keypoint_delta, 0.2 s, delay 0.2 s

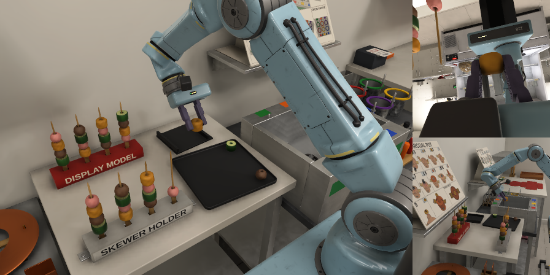R -35 446 695, 37 76 -53, 82 0 57, 28. Base. Camera 669, 0 57 82, 100 0 0

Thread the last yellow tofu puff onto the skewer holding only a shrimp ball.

R492491493503500501496500496
